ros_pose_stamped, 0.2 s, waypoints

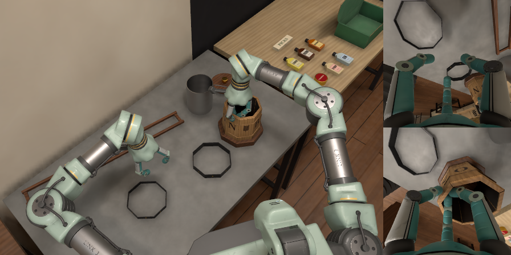R 623 -155 150, -4 4 -100, 60 -80 -6, 11, tips 0 -19 147, 10 7 144, -8 7 146. L 513 173 158, 9 -20 -98, 97 25 4, 59, tips 0 39 147, 32 -18 147, -32 -18 147. Base. Camera -107 185 1131, 59 -14 -80, -27 -96 -3
right_pose: {position: {x: 0.6228, y: -0.1555, z: 0.1495}, orientation: {x: -0.949, y: -0.314, z: 0.011, w: 0.027}}
right_gripper: {position: 0.0112}
right_thumb: {thumb_x: 0.0000, thumb_y: -0.0188, thumb_z: 0.1469}
right_index: {index_x: 0.0099, index_y: 0.0067, index_z: 0.1445}
right_middle: {middle_x: -0.0077, middle_y: 0.0066, middle_z: 0.1459}
left_pose: {position: {x: 0.5132, y: 0.1729, z: 0.1575}, orientation: {x: 0.611, y: 0.784, z: -0.050, w: 0.095}}
left_gripper: {position: 0.0593}
left_thumb: {thumb_x: 0.0000, thumb_y: 0.0388, thumb_z: 0.1468}
left_index: {index_x: 0.0320, index_y: -0.0183, index_z: 0.1470}
left_middle: {middle_x: -0.0324, middle_y: -0.0184, middle_z: 0.1468}
base: {forward: 0.0000, left: 0.0000, turn_left: 0.000}

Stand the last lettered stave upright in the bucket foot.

right_pose: {position: {x: 0.6204, y: -0.1553, z: 0.1943}, orientation: {x: -0.959, y: -0.281, z: 0.011, w: 0.027}}
right_gripper: {position: 0.0401}
right_thumb: {thumb_x: 0.0000, thumb_y: -0.0298, thumb_z: 0.1469}
right_index: {index_x: 0.0229, index_y: 0.0137, index_z: 0.1465}
right_middle: {middle_x: -0.0237, middle_y: 0.0146, middle_z: 0.1469}
left_pose: {position: {x: 0.5394, y: 0.1169, z: 0.1298}, orientation: {x: 0.416, y: 0.886, z: -0.127, w: 0.160}}
left_gripper: {position: 0.0440}
left_thumb: {thumb_x: 0.0000, thumb_y: 0.0278, thumb_z: 0.1468}
left_index: {index_x: 0.0270, index_y: -0.0153, index_z: 0.1470}
left_middle: {middle_x: -0.0274, middle_y: -0.0164, middle_z: 0.1468}
base: {forward: 0.0001, left: 0.0000, turn_left: 0.001}
